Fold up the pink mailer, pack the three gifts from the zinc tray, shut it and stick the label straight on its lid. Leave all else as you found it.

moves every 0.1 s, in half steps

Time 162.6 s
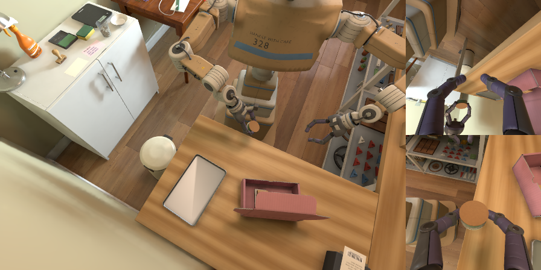C564 R553703360559579482471500404041t500472645i500530647e477652414 L615707350443582503509509401027t500522646i500478646e696641385

L474446471479524491500e456440474
L484452474481520490500e457442482
L489456476484516491500e463448488
L493462481486514492500e469456492
L498472488491510493500
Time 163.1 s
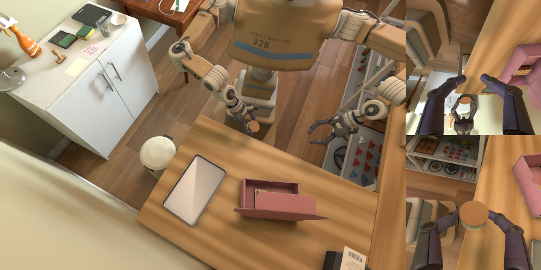C564 R553703360559579482471500404041t500472645i500530647e478652414 L611695343451587499490493401027t500522646i500478646e686626381

L498482494494504496500
hold
hold
L501496502
hold
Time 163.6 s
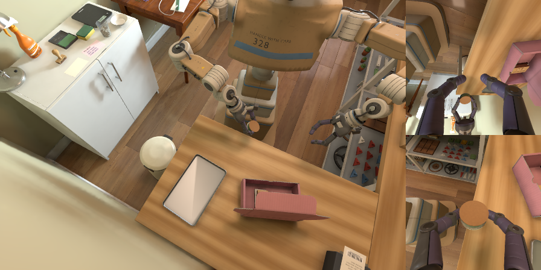C564 R553703360559579482471500404041t500472645i500530647e477652414 L611693341452588498488491401027t500522646i500478646e685624381

hold
hold
B501501500
B504502500
B510504501
B517506502
